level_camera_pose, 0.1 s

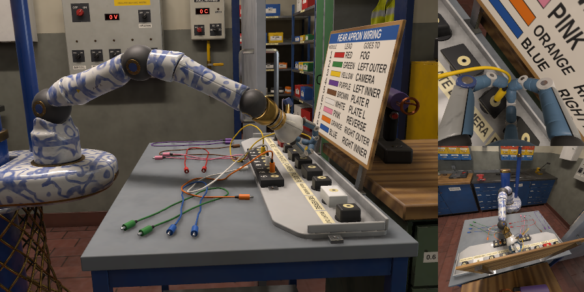R 270 276 1187, 73 55 39, 50 -6 -86, 3, tips 0 -14 132, 2 2 133, -10 6 132. Base. Camera 1203, -1 22 97, 100 3 0
R567569547573555539550494414003t500500500i500500500m500500500 B500500500

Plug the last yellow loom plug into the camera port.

R565569545569562537551494414000t500503499i497497498m502498499
